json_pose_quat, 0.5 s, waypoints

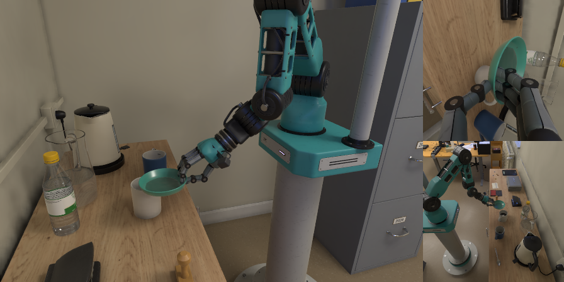R 465 167 137, 77 -1 -64, 64 -1 77, 0, tips 0 -10 120, 19 7 123, 0 3 122, -19 6 123. Camera 586 786 489, -27 -89 -37, -96 29 1
{"arm": {"position": [0.465, 0.167, 0.137], "rotation": [0.302, 0.644, 0.637, 0.297], "gripper": 0.000, "thumb": [0.000, -0.010, 0.120], "index": [0.019, 0.007, 0.123], "middle": [0.000, 0.003, 0.122], "ring": [-0.019, 0.006, 0.123]}}

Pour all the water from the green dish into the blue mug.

{"arm": {"position": [0.461, 0.088, 0.141], "rotation": [0.348, 0.737, 0.524, 0.246], "thumb": [0.000, 0.014, 0.105], "index": [0.019, -0.010, 0.114], "middle": [0.000, -0.009, 0.115], "ring": [-0.019, -0.010, 0.115]}}
